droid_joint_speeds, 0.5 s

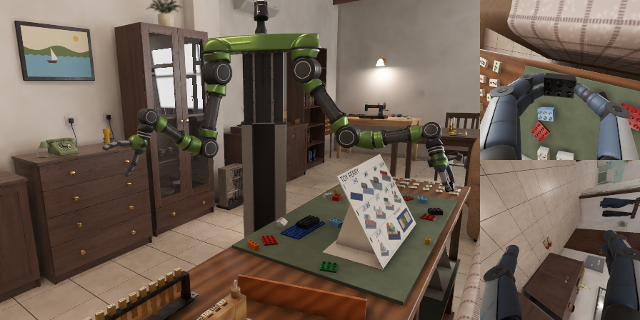R joints 44 8 120 0 -109 1, 467 -591 1057, 61 -60 -52, 36 -38 85, 126, tips 0 -75 146, 12 74 147, -12 74 147. L joints 69 28 73 25 -85 79, 313 814 923, -11 45 -89, 88 -37 -30, 41, tips 0 29 144, 12 -30 147, -12 -30 147. Torso joints 682. Base. Camera 1843 134 1350, -97 -14 -20, -13 99 -3

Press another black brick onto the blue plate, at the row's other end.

[0.00, 0.00, 0.00, 0.00, 0.00, 0.00, 0.00, 0.000, 0.000, 0.000, 0.000, 0.000, 0.000, 0.000, 0.000, 0.000, -0.27, -0.14, 0.37, -0.31, -0.42, -0.97, 0.79, 0.000, 0.000, 0.000, 0.000, 0.000, 0.000, 0.000, 0.000, 0.000, 0.000, 0.000, 0.000, 0.000]
